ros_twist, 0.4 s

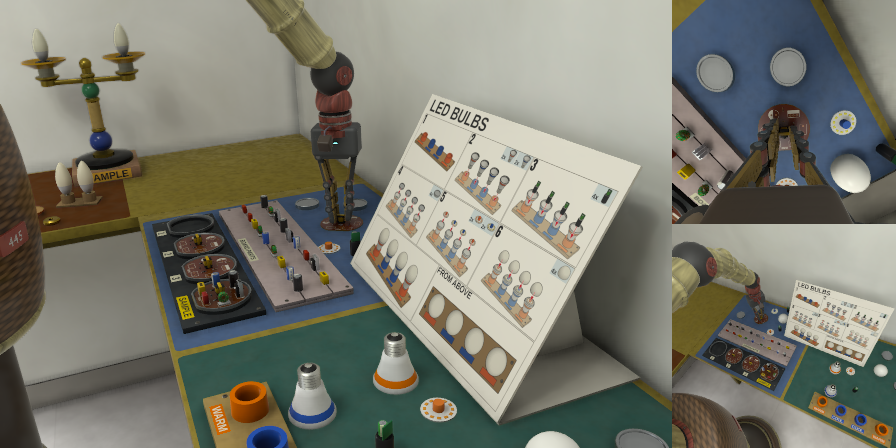R 582 489 810, 1 0 -100, 100 -10 1, 16. Base. Camera 735 -705 1286, -13 91 -39, 99 11 -6

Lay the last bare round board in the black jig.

twist: {linear: {x: -0.026, y: -0.004, z: 0.080}, angular: {x: 0.00, y: 0.00, z: -0.09}}
gripper: {position: 0.000}
cmd_vel: {linear: {x: 0.000, y: 0.000}, angular: {z: 0.000}}
